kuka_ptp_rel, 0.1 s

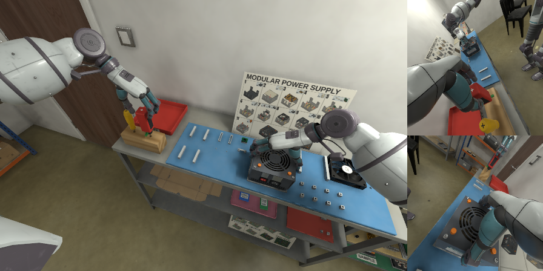R joints 54 50 -50 109 87 -69 -43, 577 -149 944, 0 1 -100, 8 100 1, 119, tips 22 -25 145, 31 142 146, 5 140 148. L joints 68 72 -53 102 112 -76 -65, 583 380 1074, 4 2 -100, -2 100 1, 57, tips 21 -19 153, 30 -96 155, 5 -97 155. Torso joints 541. Base. Head 14 48. Camera 140 20 1517, 64 16 -75, 25 -97 0

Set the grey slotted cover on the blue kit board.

R: PTP_REL {A1 -0.16, A2 -0.09, A3 -0.11, A4 -0.20, A5 -0.02, A6 0.05, A7 -0.11}
R: SET_thumb({thumb_x 1.1, thumb_y 0.5, thumb_z -0.1})
R: SET_index({index_x -1.2, index_y -0.1, index_z -1.1})
L: PTP_REL {A1 0.70, A2 -0.19, A3 0.22, A4 -0.13, A5 0.24, A6 -0.88, A7 0.59}
L: GRIP(56.4)
L: SET_thumb({thumb_x -0.2, thumb_y -1.2, thumb_z -0.1})
SET_torso({t1 1.0})
